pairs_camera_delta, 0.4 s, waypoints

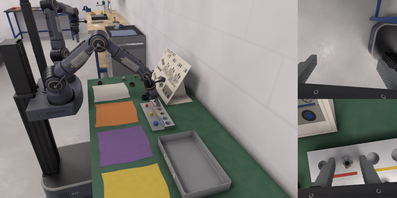R 55 23 1315, 34 77 54, 20 50 -84, 44. L -621 -524 1798, 0 86 51, 28 49 -83, 110. Base. Camera 1596, 0 -86 -51

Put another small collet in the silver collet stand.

R: position x=-20 y=-53 z=+12 rotation rx=+0.2 ry=-0.2 rz=+0.3 | L: position x=-1 y=+0 z=+0 rotation rx=+0.1 ry=+0.0 rz=-0.1 | base forward=+0 left=+0 turn_left=+0.0
